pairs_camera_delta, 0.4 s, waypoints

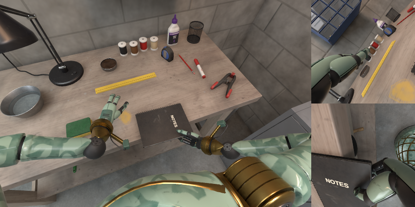R 93 117 610, -86 -42 30, 3 55 83, 7, tips 14 32 102, 19 51 104, 4 52 104. L -156 31 570, -10 7 99, -6 100 -7, 12, tips 58 -73 73, 25 -95 100, 4 -101 105. Camera 588, 0 -53 -85

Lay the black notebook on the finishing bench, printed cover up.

R: position x=+0 y=-23 z=-20 rotation rx=+2.3 ry=-3.3 rz=+2.0 grip=-7 thumb thumb_x=+4 thumb_y=+31 thumb_z=-18 index index_x=-2 index_y=-23 index_z=-11 middle middle_x=+0 middle_y=-12 middle_z=-5 | L: position x=+1 y=-1 z=+1 thumb thumb_x=+1 thumb_y=-1 thumb_z=-1 index index_x=+0 index_y=+0 index_z=+0 middle middle_x=+0 middle_y=+0 middle_z=+0
